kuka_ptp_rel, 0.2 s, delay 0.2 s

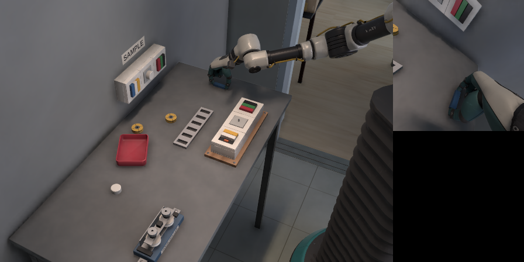R joints 2 46 74 20 -53 48, 409 -628 18, 0 0 -100, 67 -75 0, 30, tips 15 14 124, 15 73 126, 7 44 68, -10 40 60, -21 41 54. Torso joints 440. Base. Camera 919 647 1042, -23 -70 -68, -95 31 0

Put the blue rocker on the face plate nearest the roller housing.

PTP_REL {A1 0.73, A2 -2.68, A3 6.89, A4 -3.50, A5 -7.24, A6 1.76}
GRIP(14.8)
SET_middle({middle_x 0.0, middle_y 0.0, middle_z -1.4})
SET_little({little_x -0.3, little_y 0.0, little_z -1.2})
